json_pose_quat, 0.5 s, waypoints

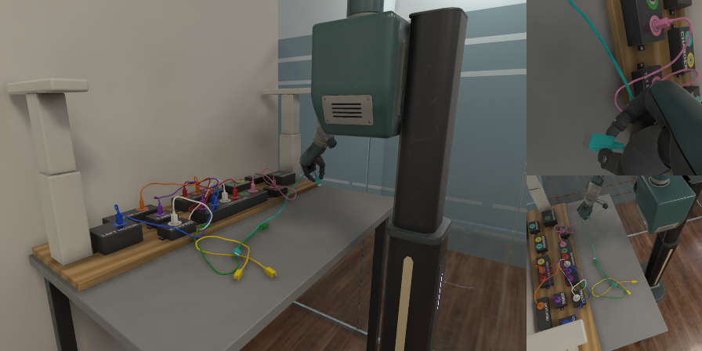R 331 -321 114, -8 -45 -89, 82 48 -32, 5, tips 15 32 124, 16 60 125, 7 45 64, -10 43 57, -22 42 52. Base. Camera -240 706 402, 61 -76 -23, -78 -62 -1
{"arm": {"position": [0.331, -0.321, 0.114], "rotation": [0.074, 0.456, 0.858, -0.225], "gripper": 0.005, "thumb": [0.015, 0.032, 0.124], "index": [0.016, 0.060, 0.125], "middle": [0.007, 0.045, 0.064], "ring": [-0.010, 0.043, 0.057], "little": [-0.022, 0.042, 0.052]}, "base": [0.000, 0.000, 0.000]}

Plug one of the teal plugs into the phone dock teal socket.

{"arm": {"position": [0.331, -0.424, 0.118], "rotation": [0.165, 0.530, 0.788, -0.265], "gripper": 0.000, "thumb": [0.015, 0.039, 0.122], "index": [0.017, 0.052, 0.123]}}
